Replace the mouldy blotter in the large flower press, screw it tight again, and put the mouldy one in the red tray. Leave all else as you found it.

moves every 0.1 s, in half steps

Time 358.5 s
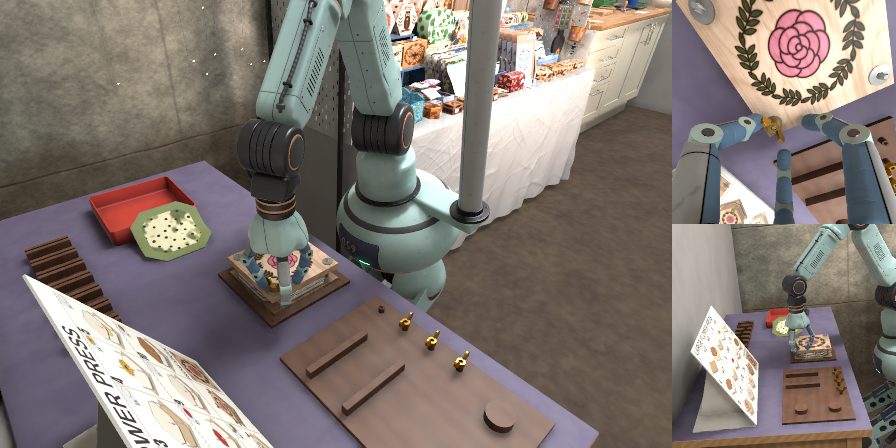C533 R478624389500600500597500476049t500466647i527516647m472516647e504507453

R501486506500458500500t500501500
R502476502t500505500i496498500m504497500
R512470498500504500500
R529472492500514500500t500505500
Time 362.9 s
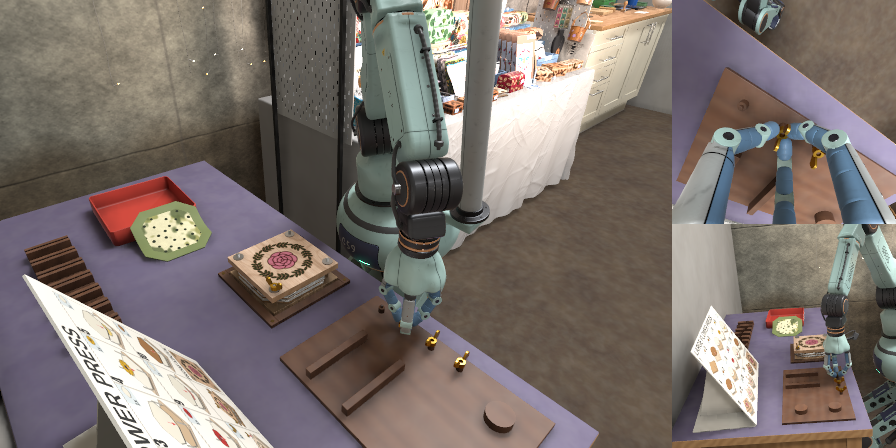C533 R531633377500600500571500429009t500485646i510506645m490506645e519511441

R500496500
R500494500
R500490500
R500488500
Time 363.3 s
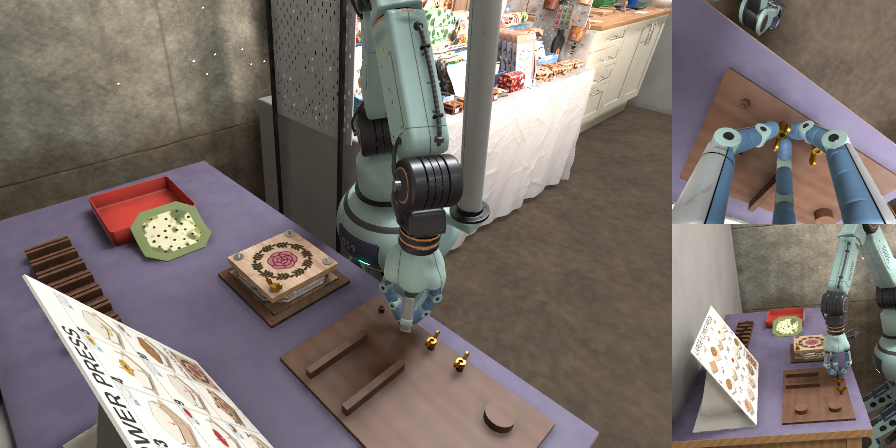C533 R531631377500600500571500429010t500485646i510506645m490506645e519510441

R500486500
R498482502500502500500t500506497i495496497m505496497
R485476506500506500500
R468468510500512500500i495495497
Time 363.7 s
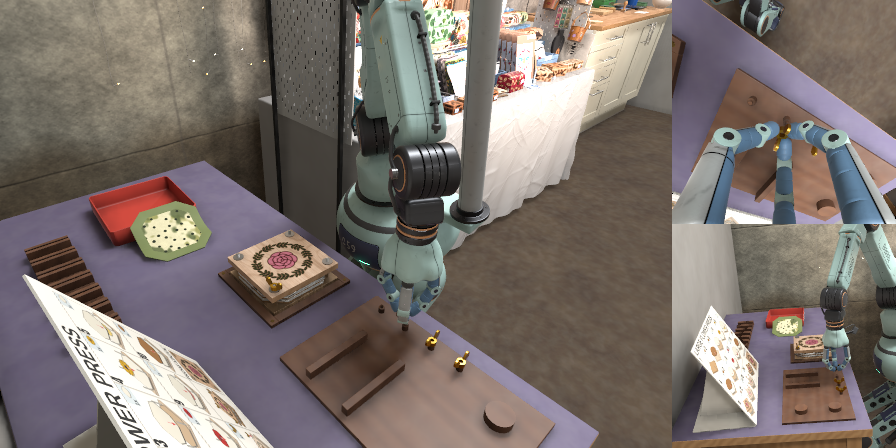C533 R529626378500600500568500427010t500485646i510506645m490506645e518508444

R449458521500520500500t500507497
R431452533500530500500m505495497
R418460554500540500500
R412476573502548500500i494495497m506495497
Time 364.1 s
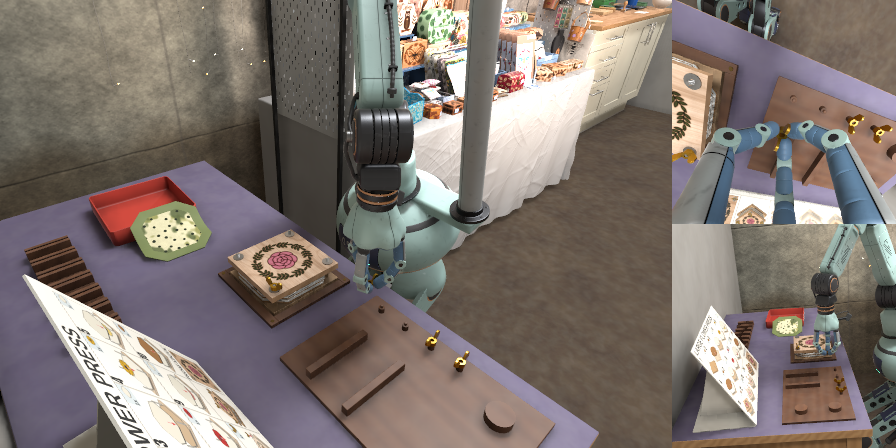C533 R514618387500600500548499412010t500485646i510506645m490506645e514504456

R410490583502552500500t500508496i493495496m507494496
R411498589502552500500
R413500593502554502500
R417500592502552502500
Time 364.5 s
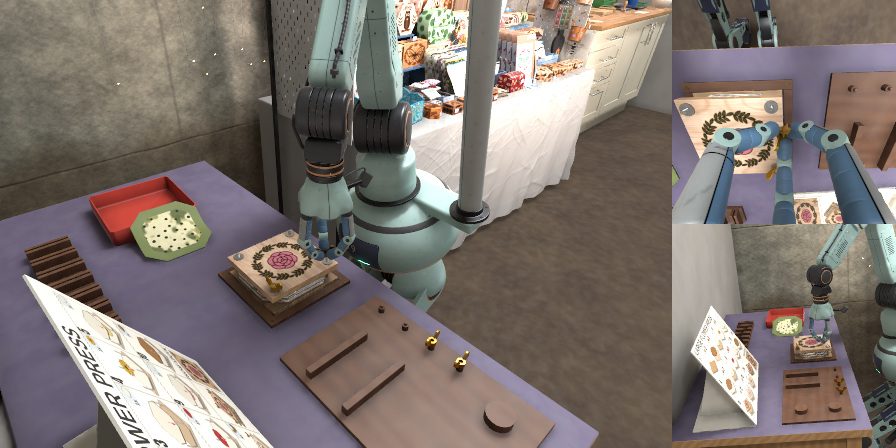C533 R494617406501600500511500401009t500485646i510506645m490506645e513500471

R422502597502552502500
R430504598502550500500
R446504588502544500500
R460502573502536502500
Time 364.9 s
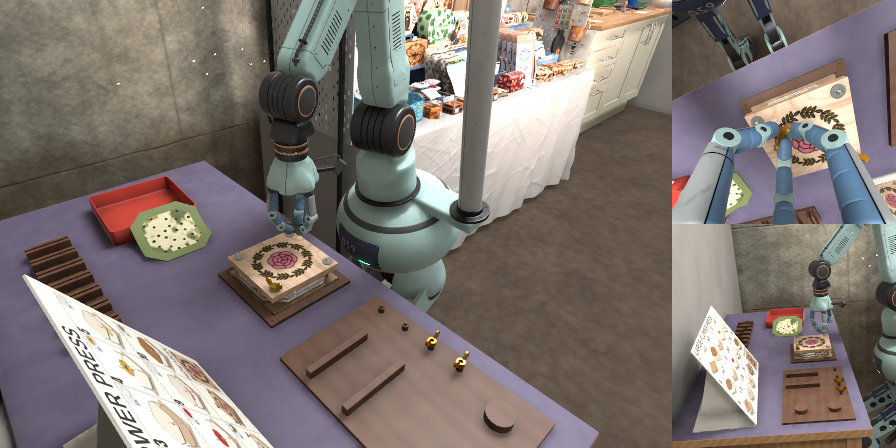C533 R481617426501600500476500403009t500485646i510506645m490506645e517498480

R475502553502524502500
R486502532502514502500
R492502513
R497500504
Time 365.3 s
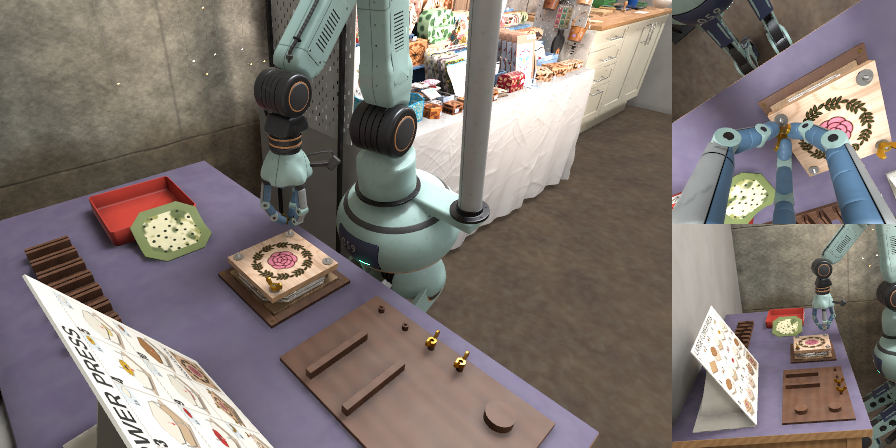C533 R478617432500600500467500406009t500485646i510506645m490506645e520497483

hold
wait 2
R500502500
R499506504
R499510506
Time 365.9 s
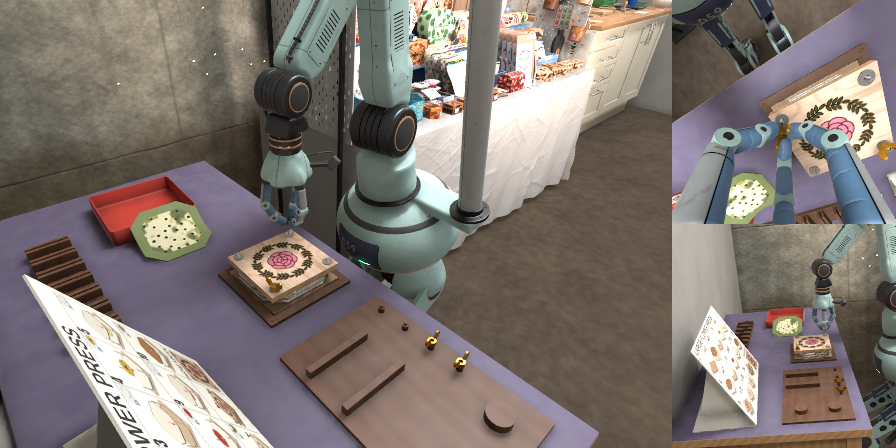C533 R478618432500600500467500405009t500485646i510506645m490506645e520497483

R497512504i494494496m506493496
R498512500
R500510500
R500510500
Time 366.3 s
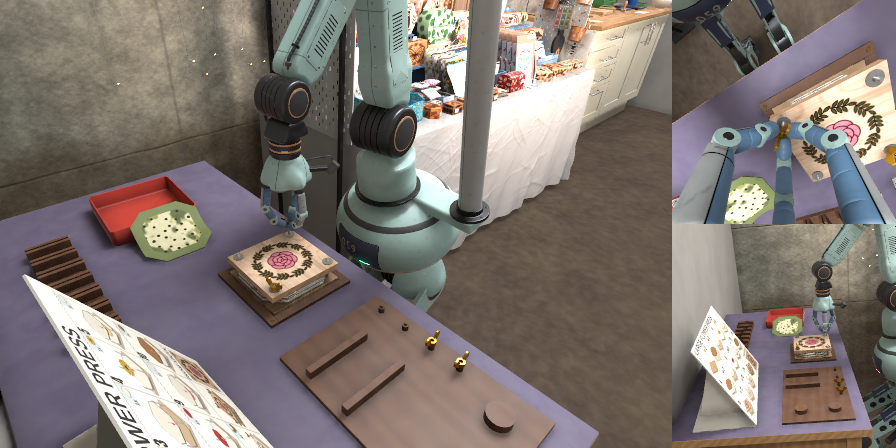C533 R478620433500600500467500405009t500485646i510505645m490506645e519497481

R500510500
R500510500
R500508500
R500506500
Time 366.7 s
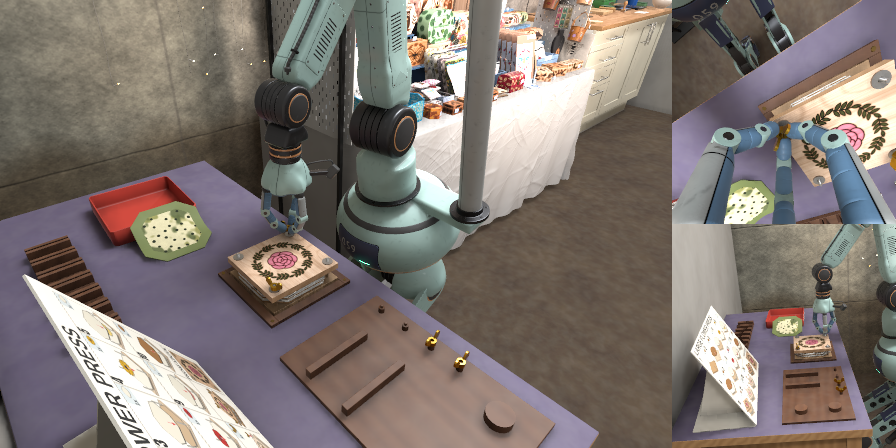C533 R478622433500600500467500405009t500485646i510505645m490506645e518498480

R500506500
R500500500
Ri495495497
hold
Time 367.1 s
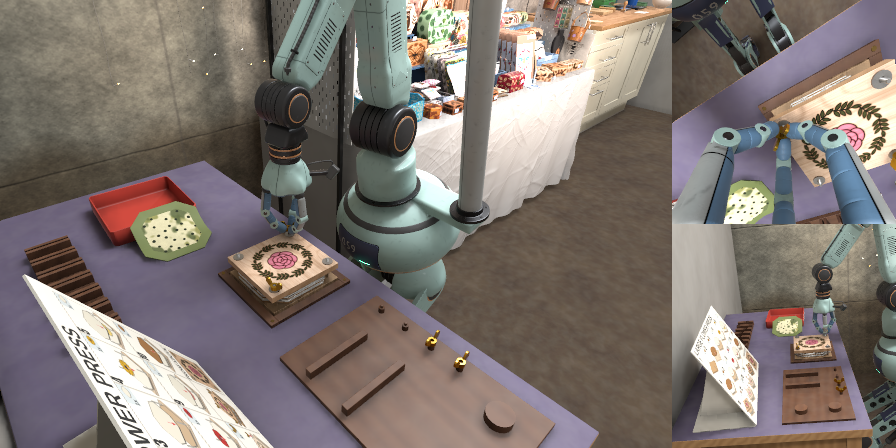C533 R477623433500600500467500405009t500485646i509505645m490506645e518498480

hold
hold
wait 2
R500500498
hold
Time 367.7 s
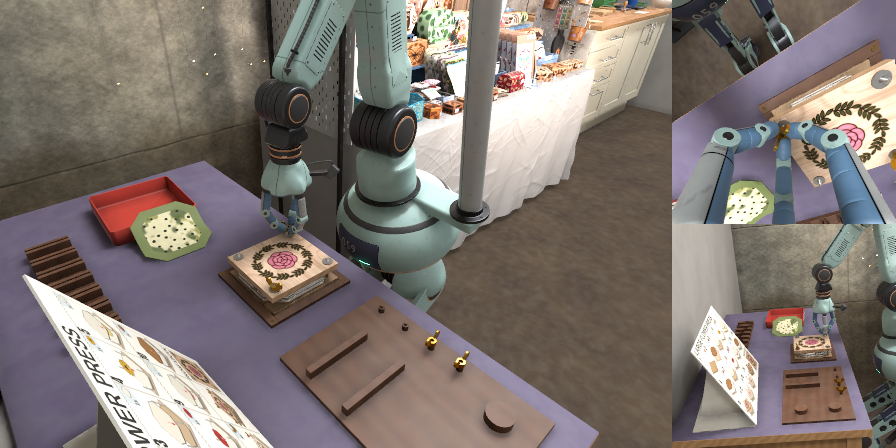C533 R478622433500600500467500405009t500485646i510505645m490506645e518498480

R500502498
R502502498
R502502500
R504502503
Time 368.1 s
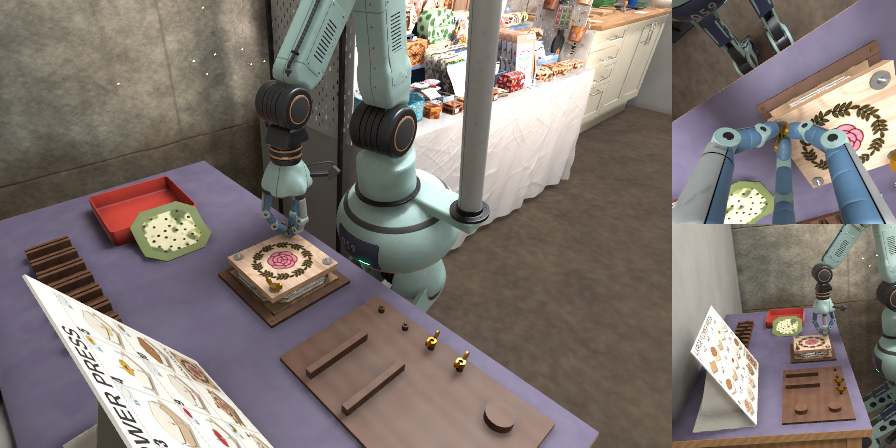C533 R478623432500600500467500405009t500485646i509505645m489506645e517498479

R501502504
R501500506
R499502506
R497502506
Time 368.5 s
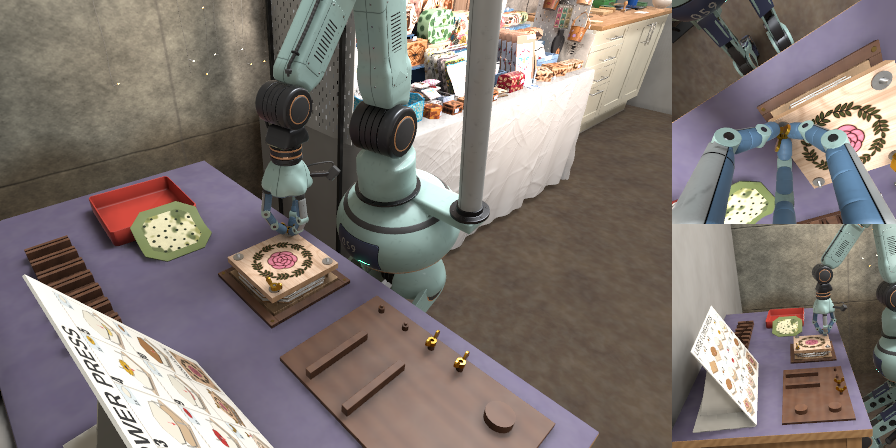C533 R478623432500600500467500405009t500486645i510506646m490507645e517498480

R497502504
R498502502
R498502500500500498500t500508496i493495496m504491496
hold
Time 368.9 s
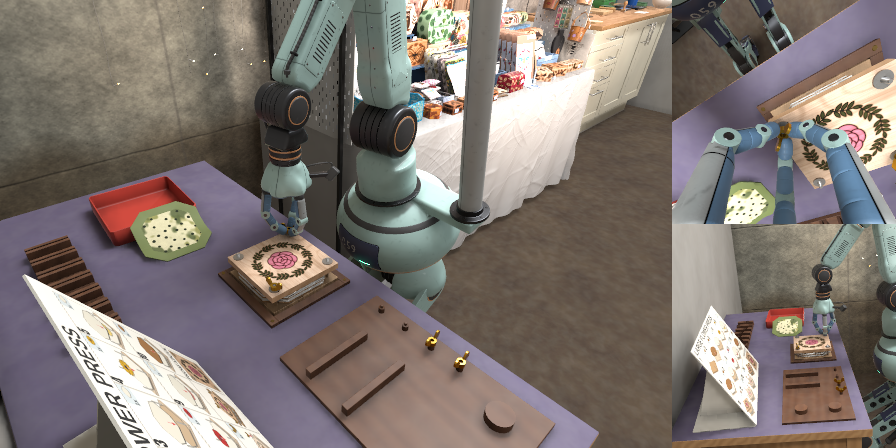C533 R477623432500600500467500406009t500486645i511506646m491507645e517498479

R500502500
R502500502
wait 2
R500502502
R500504500
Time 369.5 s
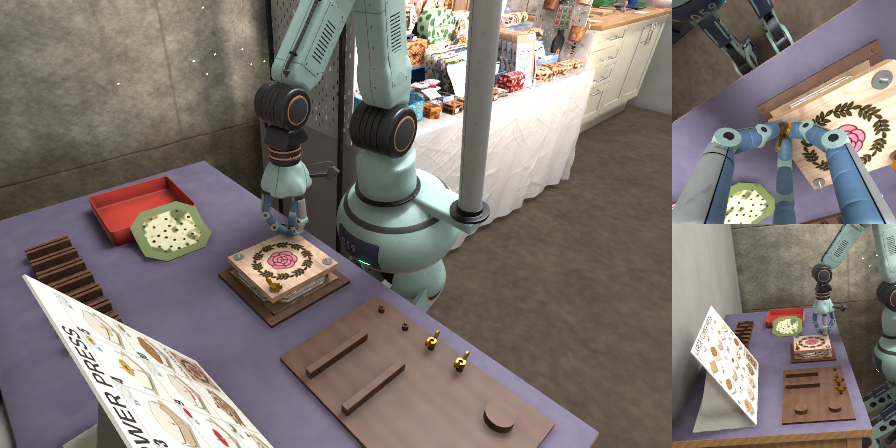C533 R478623432500600500467500406009t500486645i510506645m490507645e517498479

R500504498500500502500
R500500500500500500500
hold
hold
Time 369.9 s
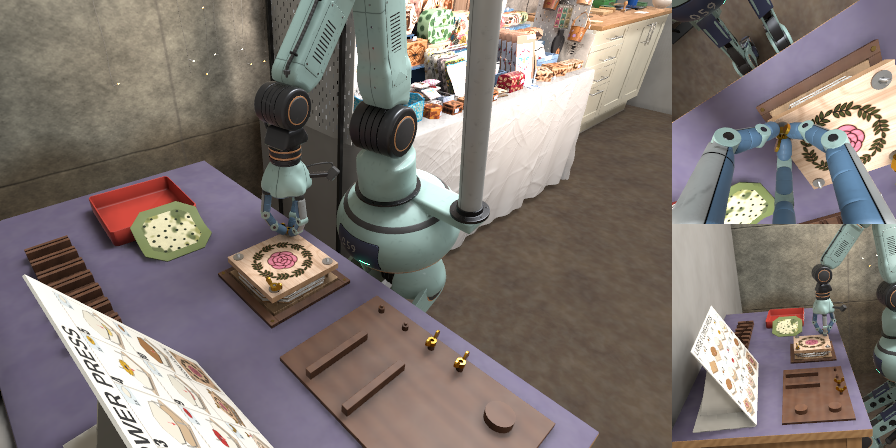C533 R478623432500600500467500406009t500486645i510505645m490506645e517498479

hold
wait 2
R498500500500546502500
R498500500500594502500
R498500502500612500500
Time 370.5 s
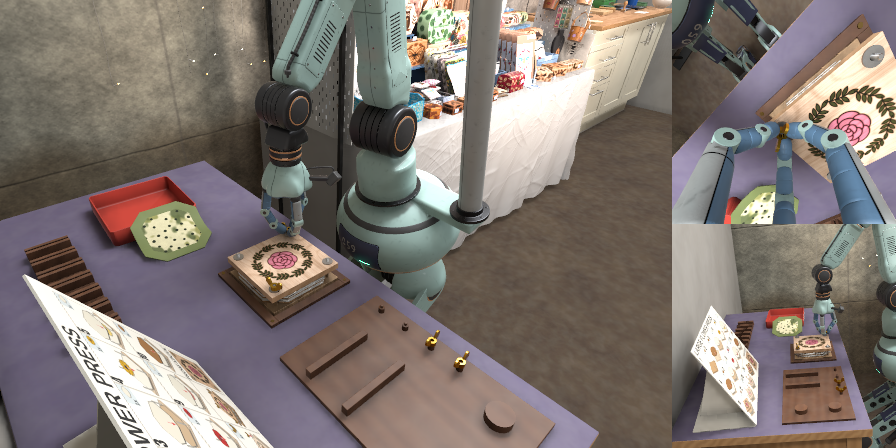C533 R477623432499600500438500421009t500486645i510505645m490507645e517498479

R496500503500614500500i494497497m504490496
R496500503500614500500
R497500504500612500500
R497500504500612500500
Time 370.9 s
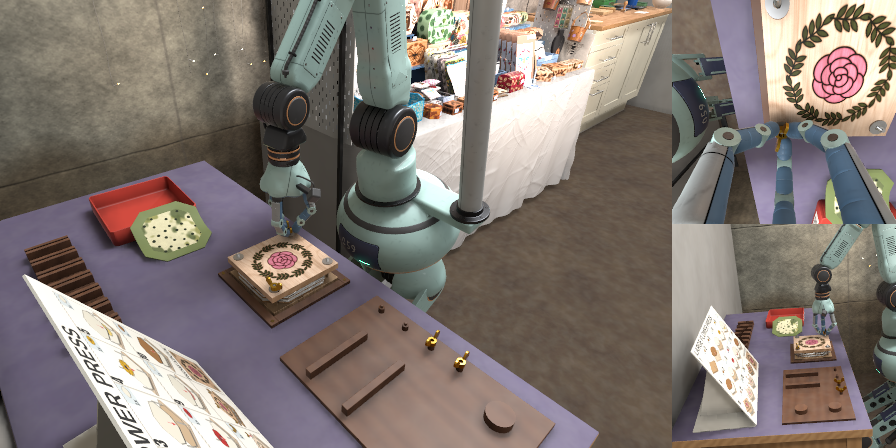C533 R477623433500600501400500494009t500485645i510505645m490506645e517498479

R497500506500612500500
R499500506500612502500
R501500506500612502500
R501502504498612500500
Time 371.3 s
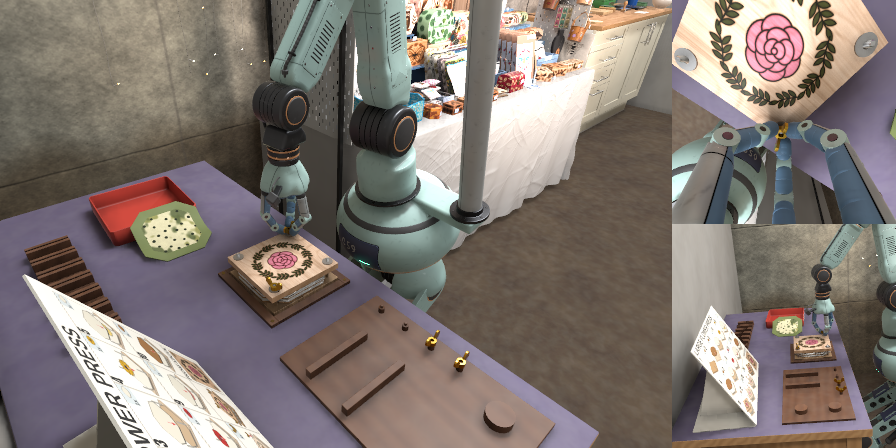C533 R477623433500600501428500570009t500484646i510504645m490506645e517498479

R501502504498606500500
R501500504500566500500
hold
hold
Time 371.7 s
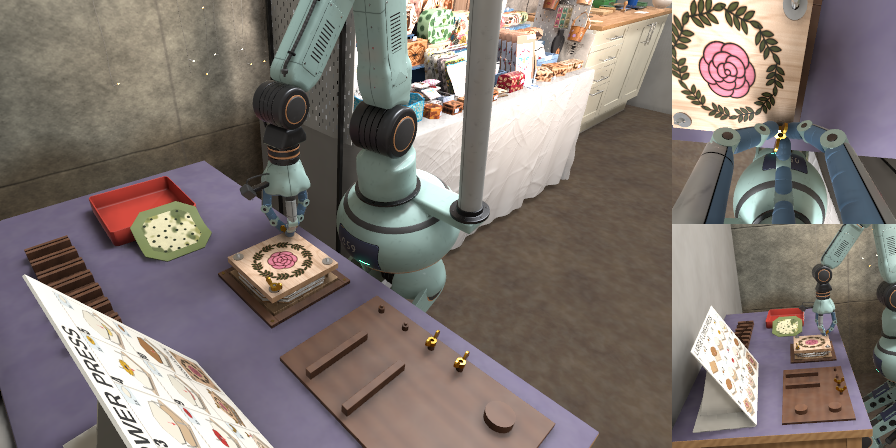C533 R477623434501600500471500596009t500484646i509504645m490505645e517498479

hold
R500498502
R499496504i495498498
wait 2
R502498502
hold
